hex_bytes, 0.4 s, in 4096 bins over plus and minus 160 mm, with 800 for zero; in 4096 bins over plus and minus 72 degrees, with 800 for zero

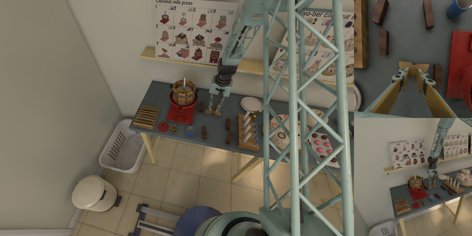R 262 807 678, 0 100 0, -95 0 31, 29. Base. Camera 844, 0 81 59, 100 0 0

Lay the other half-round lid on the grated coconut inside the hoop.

8008008007FE7FC800FFF800800800
